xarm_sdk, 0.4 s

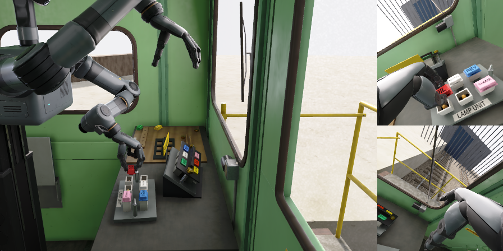R 562 -152 519, 0 0 -100, 100 0 0, 96, tips 17 -13 122, 29 106 123, 6 107 125, -18 107 121. L 384 -23 118, 4 -16 -99, -98 -22 0, 17, tips 17 -29 123, 25 -63 125, 6 -63 125, -14 -42 57. Base. Camera 655 -1095 639, -5 95 -31, 100 6 1
right.set_servo_cartesian([561.7, -151.6, 518.6, -180.0, 0.1, 90.0])
right.set_gripper_position(850)
right.move_thumb(16.8, -12.7, 121.9)
right.move_index(29.1, 106.0, 123.5)
right.move_middle(5.6, 107.0, 124.6)
right.move_ring(-18.0, 106.8, 121.1)
left.set_servo_cartesian([384.3, -22.9, 117.6, 179.9, -9.7, -77.2])
left.set_gripper_position(154)
left.move_thumb(16.9, -29.4, 123.4)
left.move_index(25.0, -63.2, 124.5)
left.move_middle(5.6, -63.3, 124.6)
left.move_ring(-13.5, -42.3, 56.7)
base.move(0.0, 0.0, 0.0)

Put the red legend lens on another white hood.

right.set_servo_cartesian([561.5, -151.6, 518.7, -180.0, 0.0, 90.0])
left.set_servo_cartesian([379.9, -70.9, 99.3, 179.9, -9.7, -79.3])
left.set_gripper_position(23)
left.move_thumb(18.9, -44.6, 119.1)
left.move_index(24.0, -54.8, 121.8)
left.move_middle(5.6, -56.2, 121.8)
left.move_ring(-13.3, -41.6, 57.1)
